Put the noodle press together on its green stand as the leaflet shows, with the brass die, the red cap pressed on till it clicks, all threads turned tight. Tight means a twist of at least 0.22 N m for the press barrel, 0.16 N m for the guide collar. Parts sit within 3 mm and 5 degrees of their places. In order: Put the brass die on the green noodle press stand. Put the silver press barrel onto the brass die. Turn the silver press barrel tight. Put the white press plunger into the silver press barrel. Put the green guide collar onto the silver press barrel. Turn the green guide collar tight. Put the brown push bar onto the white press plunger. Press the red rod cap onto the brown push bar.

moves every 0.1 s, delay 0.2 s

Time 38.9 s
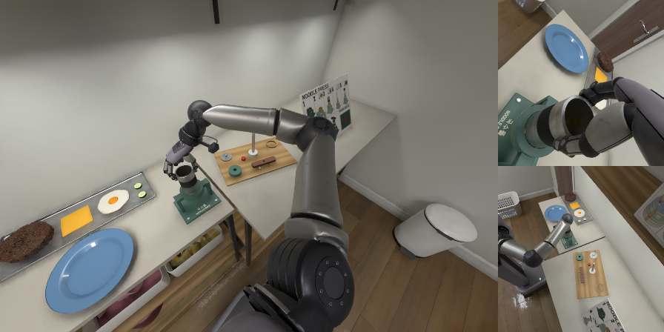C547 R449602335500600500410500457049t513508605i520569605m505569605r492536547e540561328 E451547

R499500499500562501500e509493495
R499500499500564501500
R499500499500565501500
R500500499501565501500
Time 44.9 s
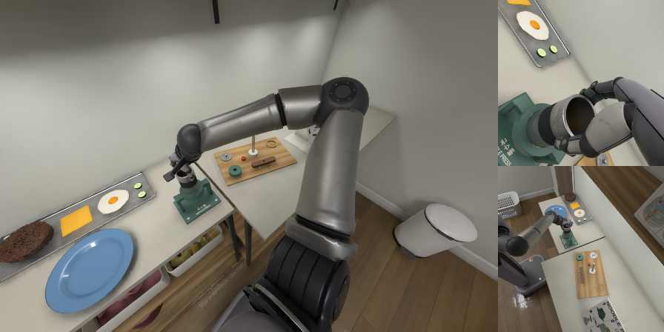C547 R449603335501600499428501570049t512509604i520570605m505570605r492534550e538535316 E451547

R499499499501566500500t502524496e439484482
R499499498501565500500m500488498
R499499498501564500500r500501499e445501488
R499499498500564500500
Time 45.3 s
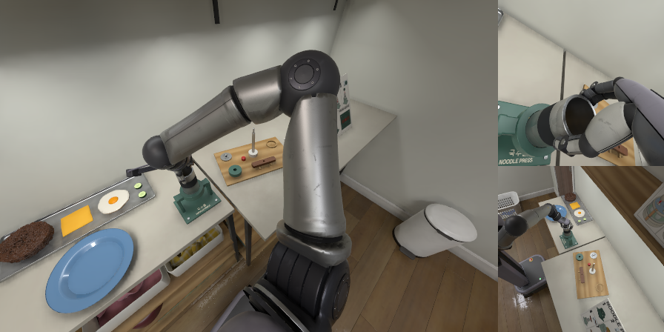C547 R449603335500600499496501600049t513508605i520569605m505569605r492534548e519525310 E451547

R499499498500564500500e454513495
R499499498500562500500t502526495i499487498r500501500
R499500498500558499500
R499500498500550499500e471514496
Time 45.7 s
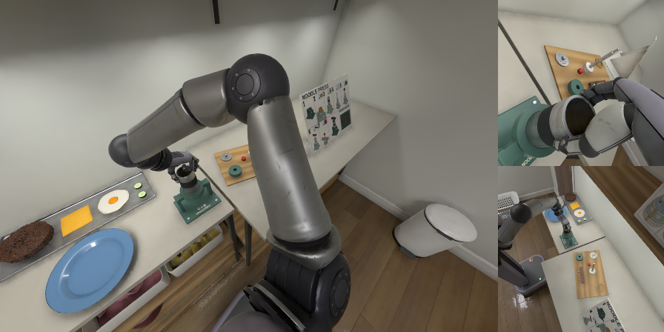C547 R449603335500600500558500582049t513508605i520569606m505569605r492535547e501527306 E451547

R499499498500540500500t502519498i499490499m500491498e476509493
R499499499500525500500t500505500i500497500m500497500
R499499499500513500500t500499500i500501500m500501500e490500492
Rt500497500i500502500m500502500
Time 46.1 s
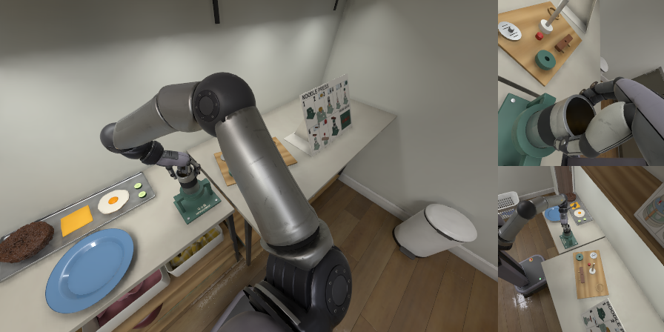C547 R449604335500600500595500530049t512508604i520569605m505569606r492536547e491531305 E451547

Rt501497500i499503500m500503500
Rt501495500i499504500m500504500r500499500
Rt501493500i499509500m500508500r500499504
Ri500507500m500506500r500498505
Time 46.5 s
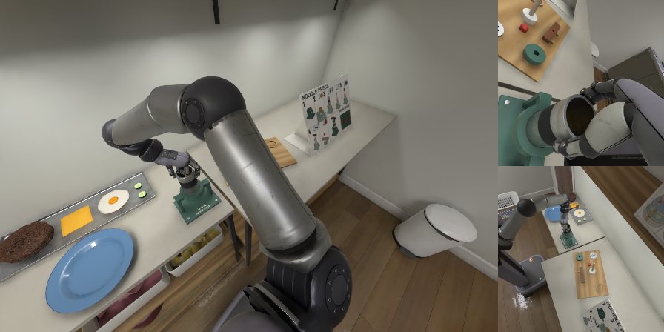C547 R449604335500600500599500514055t512505604i520572605m505572606r492536547e488532303 E451547

Rt500497500i500503500r500499506
R500499499500488500500r500499504
R501499499500468500500t500501500r500500503
R501499498500449500500r500500502e522480493
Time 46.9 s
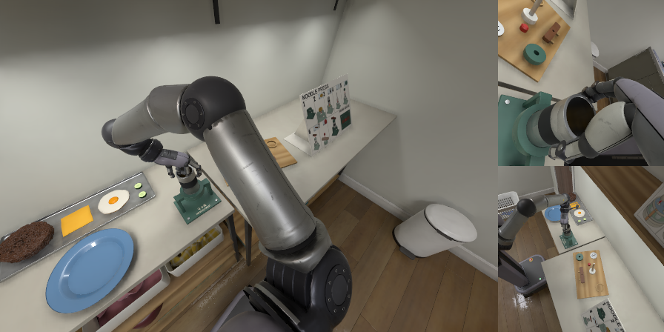C547 R449604335500600500599500514068t513499604i520580606m505579606r492534551e488531303 E451547

R501499498500438500500
R500499498500433500500e540478499
R500499499500431500500
R499499498500430501500e553487508
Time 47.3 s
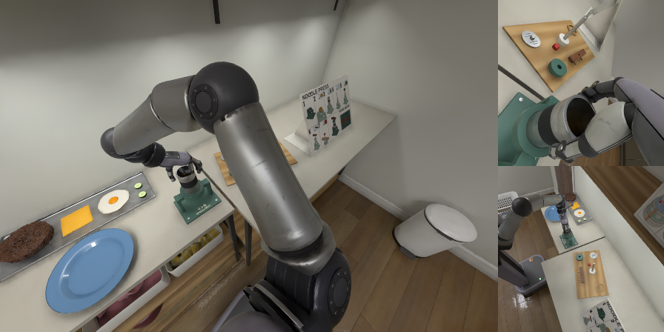C547 R450604335500600500582500557067t513500604i520579606m505579606r492534555e494526301 E451547

R499499498500430500500
R500499498500430500500e563504518
R500499498500430500500
R500499498500432500500
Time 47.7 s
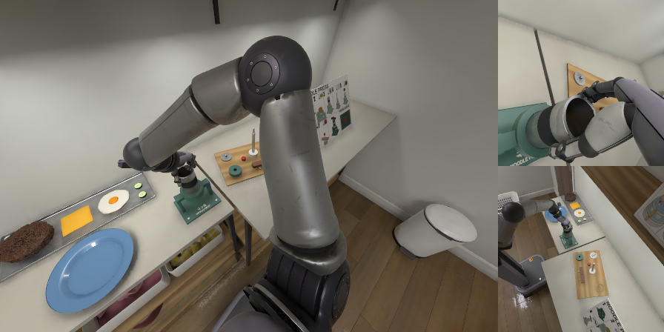C547 R449604335500600500515500599067t513500604i520579606m505579606r492534555e511521303 E451547

R500499498500435501500e559531526
R499499498500438501500e553543530
R499500499501440501500e547561535
R499499500501442501500e536568534
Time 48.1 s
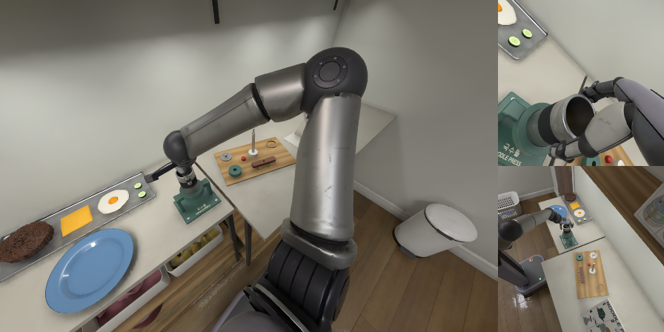C547 R449603335501600499439501579067t513500604i520579606m505579606r492534555e531526310 E451547

R500500501501443500500
R501499501500442500500
R500499500500443501500
R499499499500447502500
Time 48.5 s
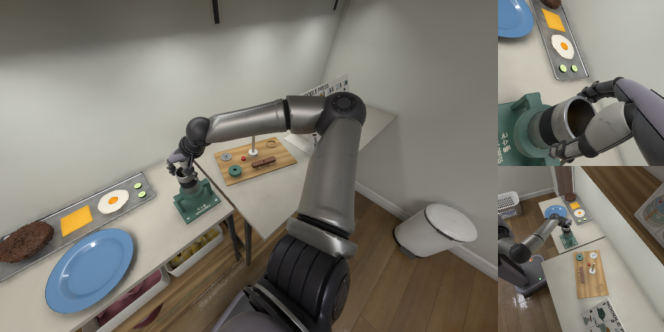C547 R449604334501600499403501524067t513500604i520579606m505579606r492534555e544546321 E451547

R499499499500459502500t500508500i500493500m501493500
R499499499500476501500t500512500i500489500m501489500
Rt500512500i500489500m500489500
R500499498t500501500i500501500m500500499
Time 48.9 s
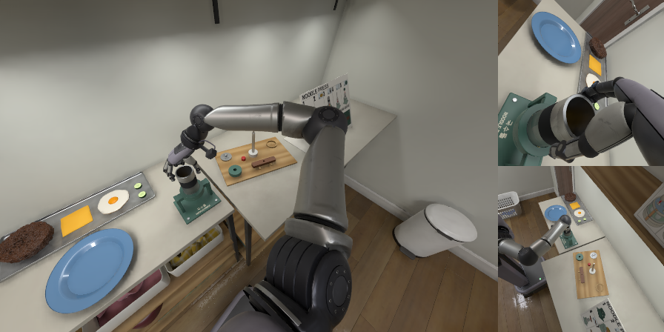C547 R449604335500600500407500464064t513501605i519578606m505578606r492534555e541554325 E451547

R500499498500509500500t500510500i500498500m500497499r500500499
R500499499500524500500t501522497i499492500m500492498r500500497e514499496
R500499499501540500500t502530494i499487499m500487497
R499499498501550500500i499487499
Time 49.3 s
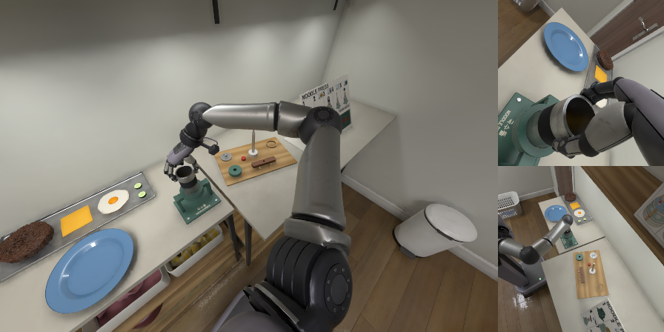C547 R449604334500600500409500458053t513507605i520572606m505572605r492534555e540554326 E451547

R499499498501555501500t503530493i499483498m499483497r500500498
R499499498500557501500r500500498
R499499499500557501500r500500498
R499499499500559501500m500484496r500500498e473456480
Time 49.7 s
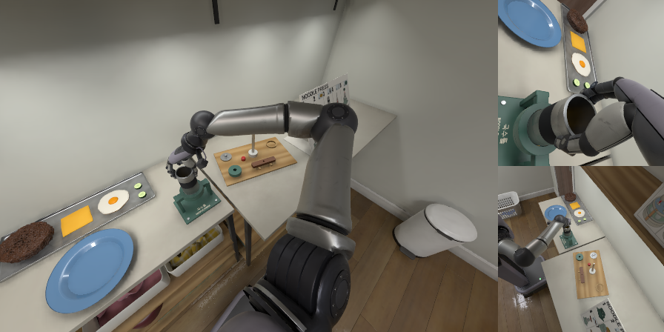C547 R449604335501600500400501508049t512510605i520571606m505571605r492534552e544549322 E451547

R499499499500562500500
R499499499501564500500t503529493i498485498r500500498e452464481
R499499499501565500500t503528494m500485497r500501498
R499499499502565500500t503527494i498486498m500486497
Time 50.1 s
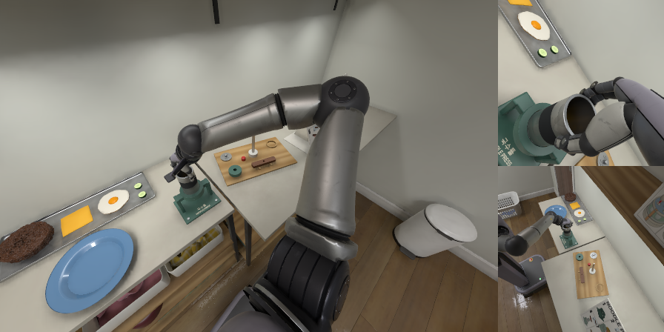C547 R449604334501600499428501569049t512510605i520571606m505571605r492534549e537534316 E451547

R499499499501565500500t503527494e440484482
R499499499501565500500t502526494m500487497r499501499
R500499499501565500500i499487499e446501488
R500499499501565500500
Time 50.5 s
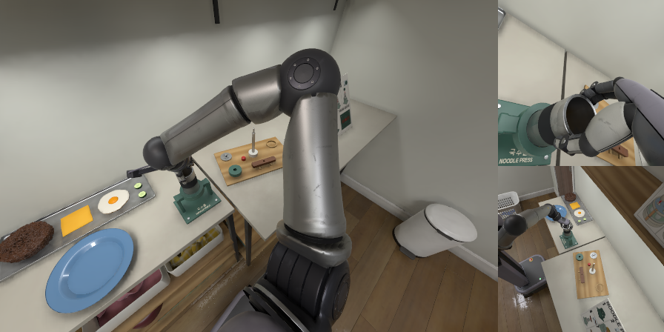C547 R449604335500600499494501600049t513509605i520570605m505570605r492535548e518525309 E451547

R500499499501564500500e455513495
R500499499500562500500t502526495i499488499m501489498
R500499499500558500500
R500499499500551499500t502525496i498489499
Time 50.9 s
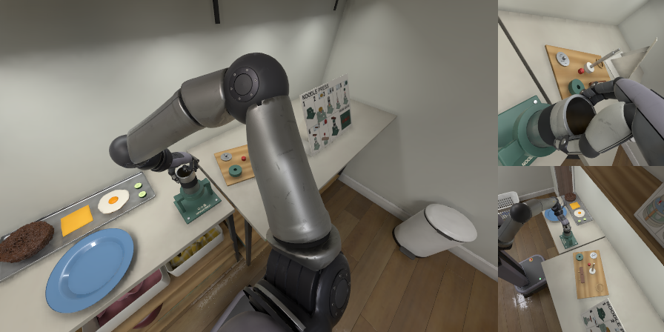C547 R450604335500600500565500576049t512508604i520570605m505570605r491536547e501526306 E451547

R500499499500541499500t502519497i499491499m500491498e476510493
R500499499500527500500t501506500i499497500m500497500
Rt500499500i500501500m500501500e489500491
Rt500498500i500502500m500502500
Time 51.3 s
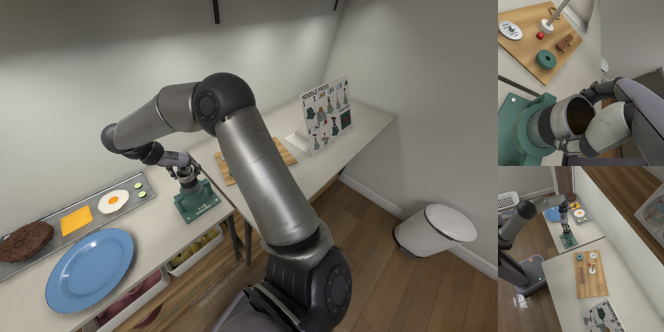C547 R450604335500600500597500525049t512508604i520570605m506570605r491536547e491531305 E451547

Rt500497500i500503500m500503500
Rt501496500i500504500m500504500
Rt501491500i500509500m500508500r500499504
Rt501494500i500505500m500505500r501498505
